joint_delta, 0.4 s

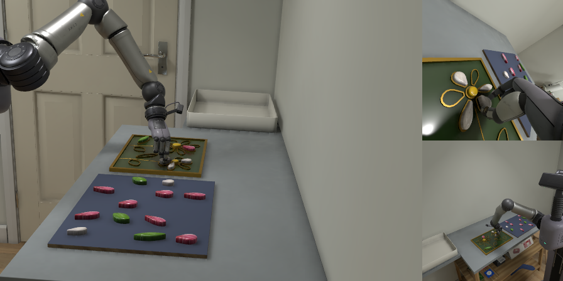R joints 125 3 -38 110 -11 -35 119, 311 -435 29, 0 0 -100, -74 -67 0, 8, tips 13 26 104, 13 56 105, 6 37 53, -8 36 47. Torso joints 741. Base. Camera -894 -1115 520, 87 38 -30, 42 -91 5

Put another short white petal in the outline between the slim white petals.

R493501504495506496507492t501509497i501490497m500500500r500500500 B500500500
